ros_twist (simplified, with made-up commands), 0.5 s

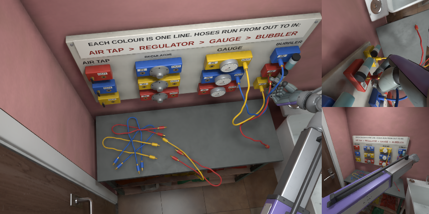R 730 -404 336, 90 44 0, 0 0 -100, 0, tips 11 42 122, 16 65 123, 6 33 70, -8 29 64, -17 31 56. Base. Camera 327 128 1277, 38 -9 -92, -24 -97 0

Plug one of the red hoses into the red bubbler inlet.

twist: {linear: {x: 0.009, y: -0.003, z: 0.013}, angular: {x: 0.00, y: 0.00, z: 0.00}}
gripper: {position: 0.001}
thumb: {thumb_x: 0.003, thumb_y: 0.012, thumb_z: -0.011}
index: {index_x: 0.004, index_y: -0.015, index_z: -0.010}
middle: {middle_x: 0.000, middle_y: 0.000, middle_z: 0.000}
ring: {ring_x: 0.000, ring_y: 0.000, ring_z: 0.000}
little: {little_x: 0.000, little_y: 0.000, little_z: 0.000}
cmd_vel: {linear: {x: 0.000, y: 0.000}, angular: {z: 0.000}}
